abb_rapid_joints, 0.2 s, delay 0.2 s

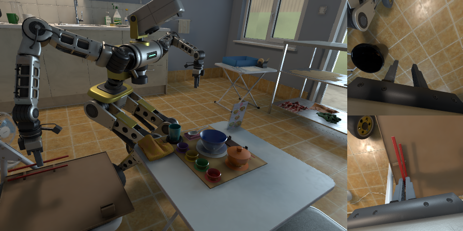R joints 56 138 -129 102 122 -28 61, -88 -569 493, 0 0 -100, 80 -60 0, 5. L joints 47 105 -62 131 89 -73 29, 265 399 597, 0 0 -100, 0 100 0, 36. Torso joints 88. Base. Camera 605 -1009 1012, -31 86 -41, 93 35 4
T_ROB_R: MoveAbsJ [55.7,138.3,-129.4,101.9,121.7,-28.0,61.1], vmax, fine, tool0;
T_ROB_R: g_MoveTo 5.3;
T_ROB_L: MoveAbsJ [47.3,104.8,-61.7,130.7,88.9,-73.3,28.6], vmax, fine, tool0;
T_ROB_L: g_MoveTo 36.0;
Set_torso [88.4];
Set_base [0.0,0.0,0.0];

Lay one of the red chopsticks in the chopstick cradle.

T_ROB_R: MoveAbsJ [43.7,130.5,-110.0,105.8,118.5,-31.8,70.3], vmax, fine, tool0;
T_ROB_R: g_MoveTo 0.0;
Set_base [-0.1,0.0,0.0];
